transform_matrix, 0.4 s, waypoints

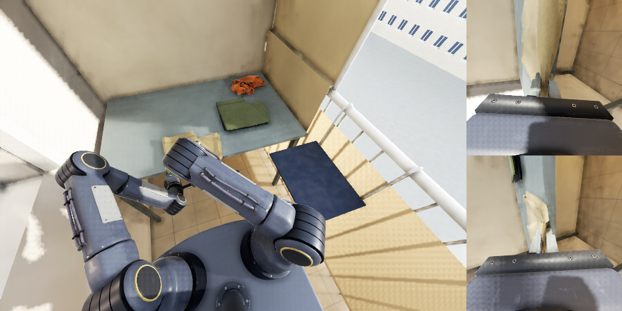R 528 -68 794, 93 0 -37, -37 0 -93, 8. L 529 131 792, 93 0 -37, -37 0 -93, 13. Base. Camera 41 -21 1540, 54 -17 -83, -31 -95 0
right matrix: 0.004 -0.373 0.928 0.528 -1.000 -0.004 0.002 -0.068 0.003 -0.928 -0.373 0.794; gripper: 0.008
left matrix: 0.003 -0.374 0.927 0.529 -1.000 -0.001 0.003 0.131 0.000 -0.927 -0.374 0.792; gripper: 0.013
base: 0.000 0.000 0.000

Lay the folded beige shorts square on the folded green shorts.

right matrix: 0.004 -0.377 0.926 0.528 -1.000 -0.004 0.003 -0.069 0.002 -0.926 -0.377 0.795; gripper: 0.006
left matrix: 0.003 -0.379 0.925 0.529 -1.000 -0.001 0.003 0.131 0.000 -0.925 -0.379 0.793; gripper: 0.006
